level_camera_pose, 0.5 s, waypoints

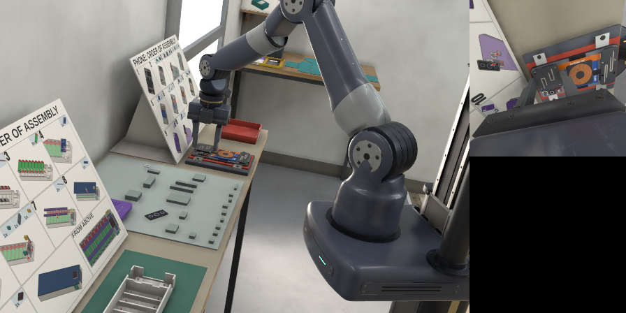R -8 550 1375, 0 100 0, 98 1 -17, 49. Base. Camera 584, 5 39 92, 99 -14 0
R498637594500600500598501483049 B500500500

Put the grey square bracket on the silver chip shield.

R498638594500600500598500483064
